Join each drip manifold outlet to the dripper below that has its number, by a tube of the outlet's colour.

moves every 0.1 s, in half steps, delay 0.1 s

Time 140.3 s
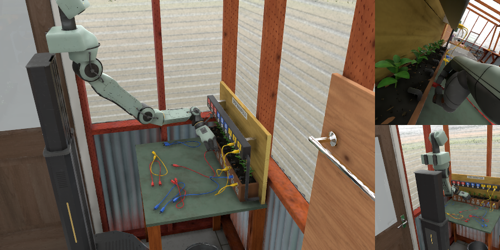C527 R533763683535593485521477405000t518543628i524567632m508554576r487551567e433695674

hold
R512498505
R504500500
R500502500
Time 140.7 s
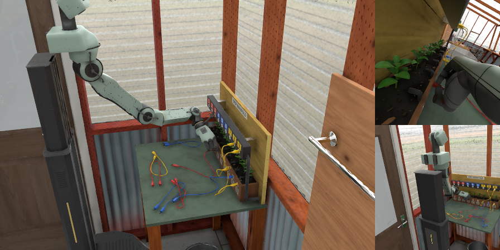C527 R533763683536592486521477405000t519543628i524567632m508554576r487551567e432697673

R498502498
R496502498
hold
hold
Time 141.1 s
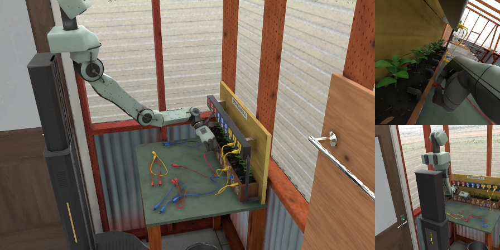C527 R532763682535592486522477405000t520543628i525567632m508554576r487551567e432697673

R500500500t504517491i504482489
R502500500t501506498i501494497
Rt500499500i501500500
Ri500501500
hold
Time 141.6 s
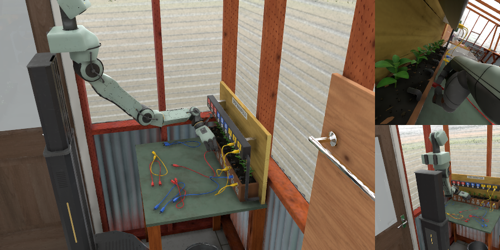C527 R532763682535592486522477405000t519542628i525568632m508554576r487551567e432697673

Rt500499500i499501500
R498500500t500497500i499503500
R494496500t501492500i499509499m500499504r500499504
R488490501496496504500t502491500i499511498m500499507r500498506
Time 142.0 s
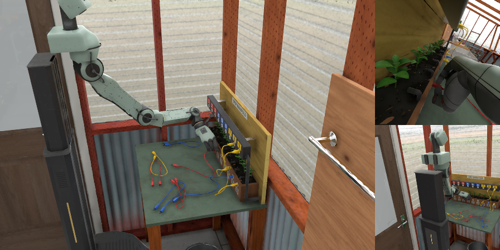C527 R532763682535592486522477405004t519539628i524571632m508554576r487551567e431698672

R484486505490490508500t502495500i499506499m500500507r500499506
R479486511481480513500t502500501m500500507r500499507
R475486515475472519500m500500506r500499506
R471488521469466527500i500499500m500499505r500499505
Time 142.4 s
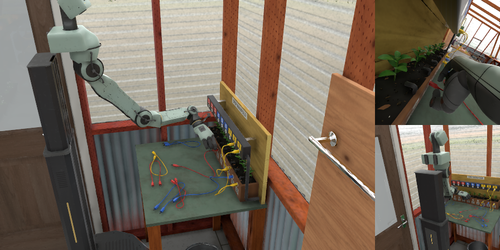C527 R528760684530593480534470411013t522533629i523579630m508553585r487549576e426701672

R469492525466464532500t500501500
R469494529468462537500
R467498528470462541500
R463502528474462543500
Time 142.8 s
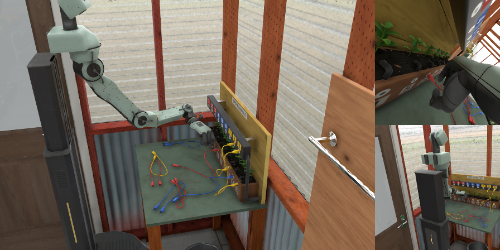C527 R520758689514592463566464434012t522534629i523578630m508552589r487549580e423702674

R461504528480464547500
R459508528490466550500
R459512530500466552500
R456516532510468553500
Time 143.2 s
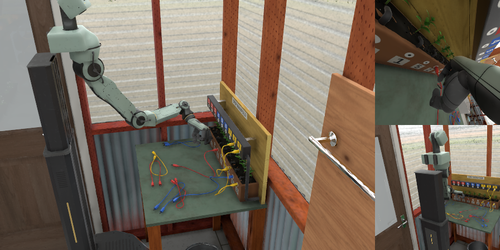C527 R510759695493588453590486459012t522534629i523578630m508552589r487549580e420703674

R458514532518470551500
R458514532526468549500
R458514534530468547500
R460512532532466544500
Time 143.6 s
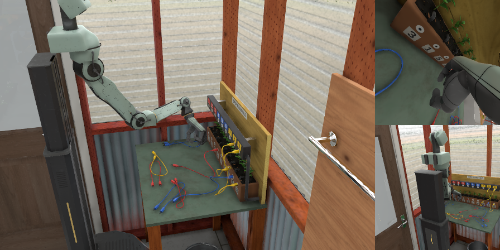C527 R500763703470587461595526485012t522534629i523578630m508552589r487549580e421704672

R462508532534462538500
R461508528534460534500
R461508526535458532500
R461510522535456528500
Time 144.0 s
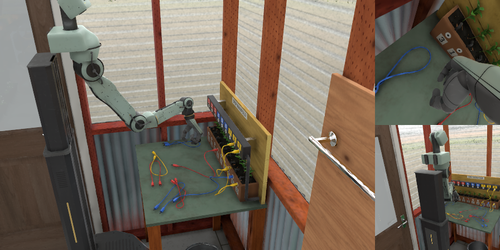C527 R490765710456585470583551522012t522534629i523578630m508552589r487549580e421705667

R461510522537454522500
R459512522537452518500
R459512520537452514500
R457512520540452508500
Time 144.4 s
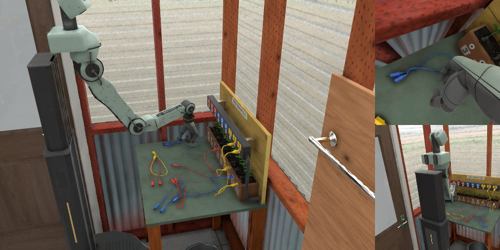C527 R481767715453585475559551563012t522534629i523578630m508552589r487549580e419708662

R455510522540452504500
R453512524540452500500
R453510526542456498500
R457508524540462496500
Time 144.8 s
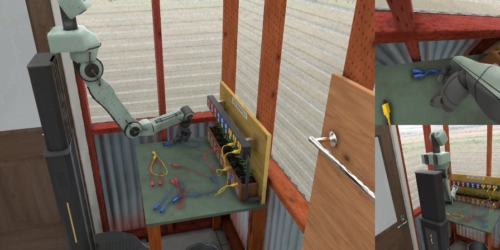C527 R471769721460591485528528592012t522534629i523578630m508552589r487549580e414711658

R461506522534470496500
R469506517526478497500
R479506513520484497500
R488508507512492499500
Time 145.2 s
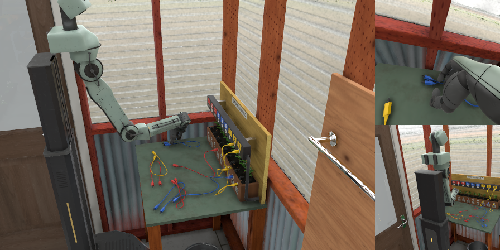C527 R464771726465594497509506599012t522534629i523578630m508552589r487549580e411713656

R494508504506498500500
R498504500
hold
R500500500
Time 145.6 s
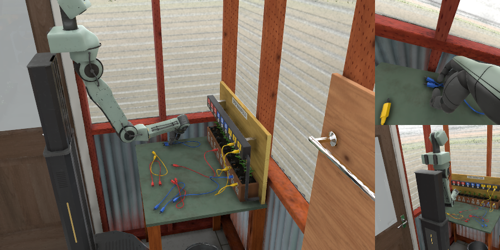C527 R463772727466594502505500600012t522534629i523578630m508552589r487549580e410713655

hold
hold
R470506503
R440514505
R430522505
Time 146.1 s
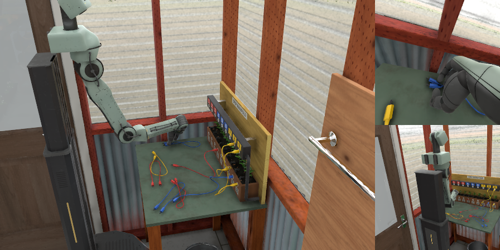C527 R456774728466594502505500600012t522534629i523578630m508552589r487549580e405715653

R438526503
R462528502
R484524501
R496518500
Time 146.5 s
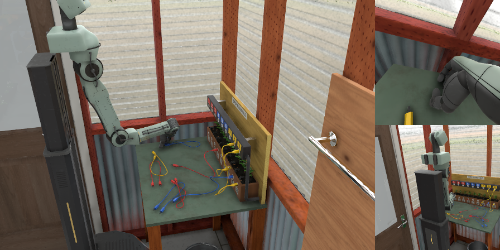C527 R447779728466594502505500600012t522534629i523578630m508552589r487549580e398717651

R500512500
R510506502
R520504503
R530504503
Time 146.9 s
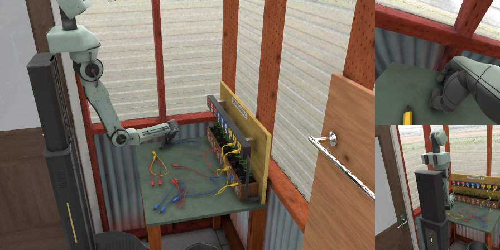C527 R449780729466594502505499600011t522534629i523577630m508552589r487549580e400716651

R532504503
R530504503i499501501
R530504503i499502501
R530504505
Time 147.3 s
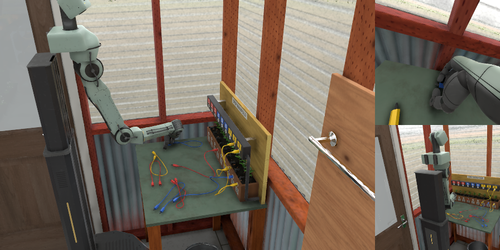C527 R455780730466594502505499600011t522535629i523577630m508552589r487549580e405715654

R528504505
R520506503
R510506500r500500501
hold
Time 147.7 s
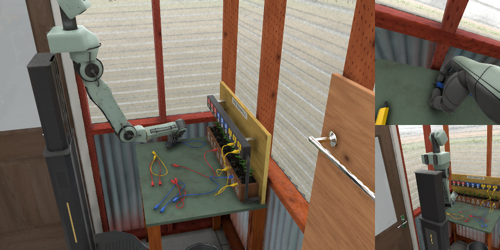C527 R459780730466594502505499600011t522535629i523578630m508552589r487548580e409713656

hold
R510506500
R520506503
R524506505
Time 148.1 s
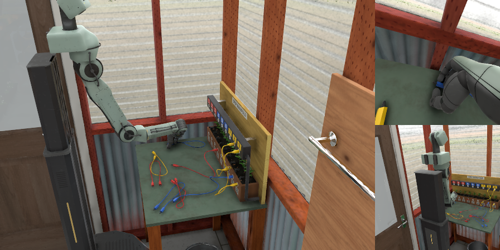C527 R460780731466594503505499600011t522535629i523578630m508552589r487548580e409713656

R522506505i499502501
R514506503
Rr500500499
hold
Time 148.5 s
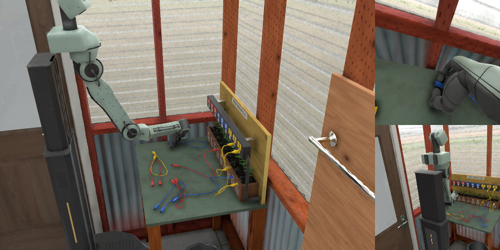C527 R463781732467594503505499600011t522535629i523578631m508552589r487548580e413711658

hold
R512506499
R524506499
R532506502
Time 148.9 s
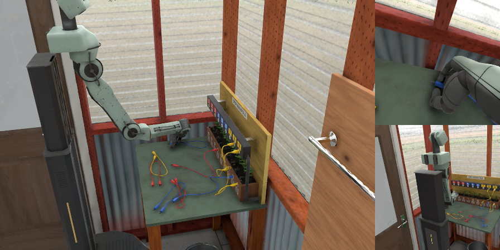C527 R465781732467594503505499600011t522535629i523578631m508552589r487548580e414711658

R532506502
R520506501
hold
R504506498
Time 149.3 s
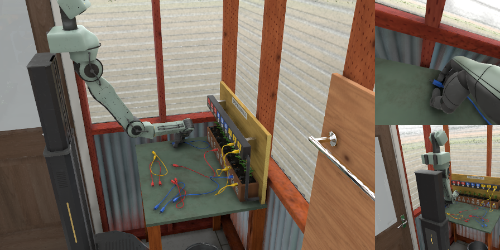C527 R470781732466594503505499600011t522535629i523578631m508552589r487548579e419708660

hold
Ri500501501
Rr500499501
Rt500502500i500499500r500500501
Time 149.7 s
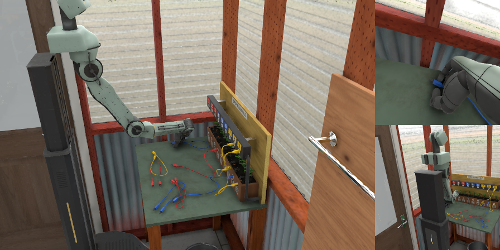C527 R470781732467594502505499600012t522535629i524579631m508552589r487548580e419708660

R504502502t500505500i500495500
R506498506i500495500
R506498506i500495500
R504498504i501495500
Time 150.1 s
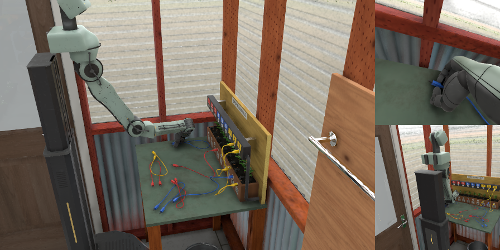C527 R471780733466594502505500600004t522539629i524573631m508552589r487548580e420708661

R502496502t500501500i501495500
Rt500501500i501495500r500500499
Rt500503500i500495500
Rt500504500i500495500
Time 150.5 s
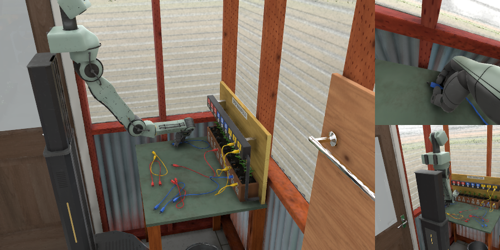C527 R471780733466594502505500600000t522540629i525568631m508552589r487548580e421707661

R500498500t501504498i501495498
R500494500t502514493i503486492m500500497r500500497
R500490500t503523487i505479485m500500496r500500496
R500486500t503525485i505477483m500500496
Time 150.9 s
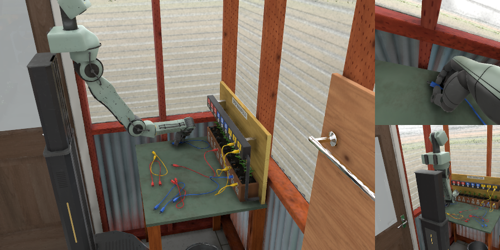C527 R471778733466594502505500600000t523542629i526566632m508552586r487548577e420708661

R500482500m500500496r500500497
R500478500m500500496r500500497
R500484500m500500496r500500497
R500492500m500500496r500501497
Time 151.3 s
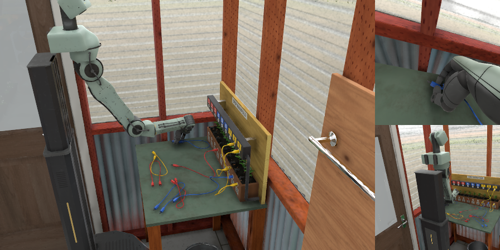C527 R471775733466594502505500600000t523542629i524567632m508552581r487548573e420708661

Rm500500496r500501497
hold
Rm500501498r500501497
hold
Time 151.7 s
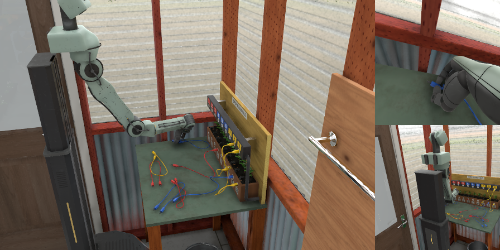C527 R471774733466594502505500600000t523542629i524567632m508553577r487550570e420708661

R500498500
R506486494496504502500m500501499r500502499
R513474485490510502500
R523472471484522503500
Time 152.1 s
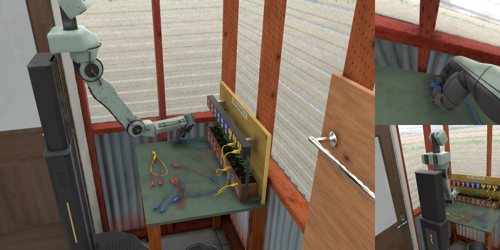C527 R472772732465594501508502600000t523542629i524567632m508554576r487551568e420708660

R530474459476532505500
R536476450470542505500
R539478446468550504500
R539480446468554504500
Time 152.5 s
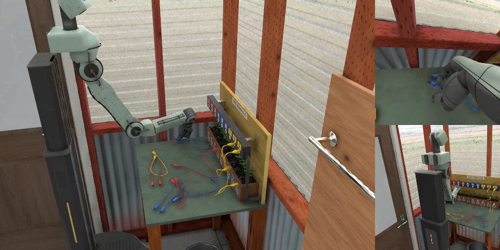C527 R479766722461592493534521592000t523542629i524567632m508554576r487552567e419709658

R538480448470554501500
R536480448472554497500
R534480448472556495500
R532482447474556493500
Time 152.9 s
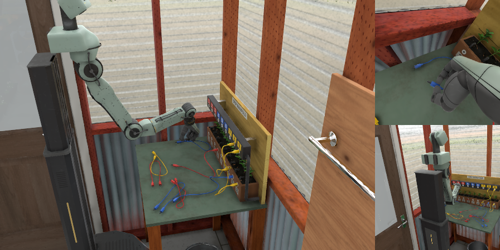C527 R487762711457590491568538563000t523542629i524567632m508554576r487552567e417710656

R532482447474556489500
R532482447477556485500
R534482448477556483500
R535484444477554481500
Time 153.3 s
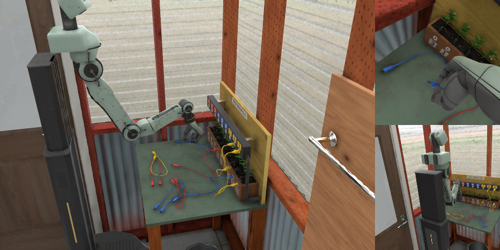C527 R495758699462592493590538521000t523542629i524567632m508554576r487552567e415711655

R535486442477554477500
R535490440479552473500
R537494438479550471500
R539498434479552469500
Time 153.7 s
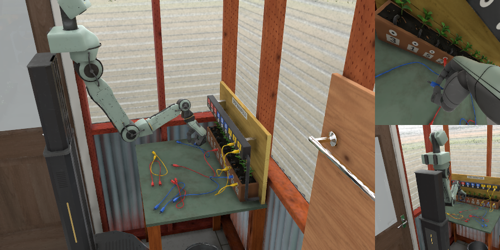C527 R504755684478597491594518472000t523542629i524567632m508554576r487552567e412712655

R541502434482552467500
R541508432486550467500
R541512432490550465500
R539516432496550462500
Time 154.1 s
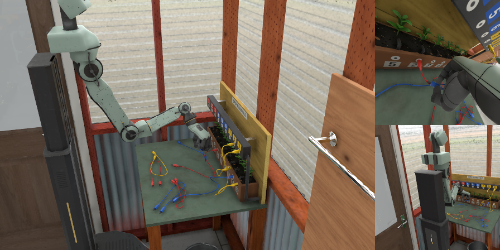C527 R515756668499599486577492436000t523542629i524567632m508554576r487552567e412712655

R539520434500548460500
R539522436504548460500
R537522438508546460500
R534522448508542464500
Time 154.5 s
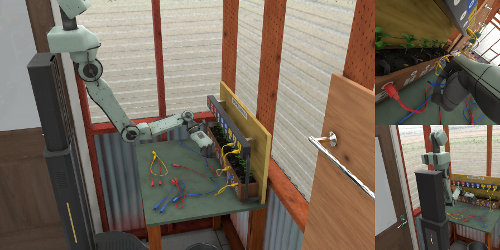C527 R523760656520597486548478415000t523542629i524567632m508554576r487552567e414712653

R532520457509534470500
R527514471509524478500
R523508481507518484500
R516502491502510490500
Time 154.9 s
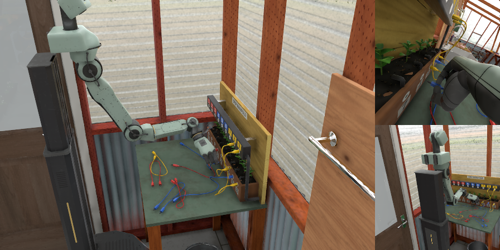C527 R531763647537592486520477405000t523542629i524567632m508554576r487552567e420710653

R510502498
R506500500
R502498500500500500500
hold
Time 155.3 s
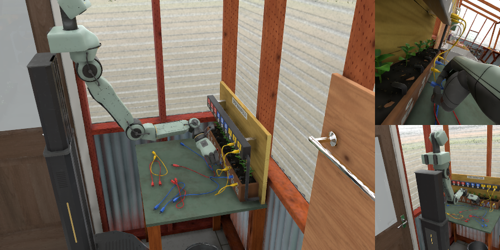C527 R533763646538591486519477404000t523542629i524567632m508554576r487552567e421709653

hold
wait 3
R504502500500500502500
R508502502500500504500
R510500502
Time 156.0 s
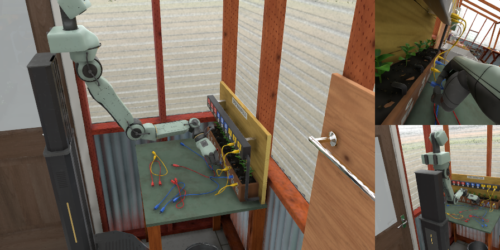C527 R533763647538591486519477404000t523542629i524567632m508554576r487552567e422709654

R512500503500500502500
R510500502
R510498502
R508498500
